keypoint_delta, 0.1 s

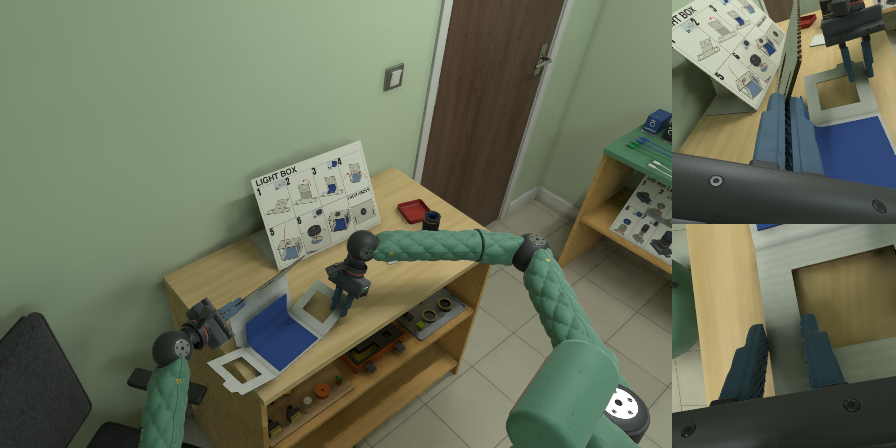R 66 1239 1063, -27 91 -31, -74 1 67, 27. L -191 1069 923, 57 16 80, 63 53 -56, 2. Base. Camera 1285, 3 65 76, 100 -5 0

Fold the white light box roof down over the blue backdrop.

R500500500495500504505500496 L518512484491497507499497500 B500500500
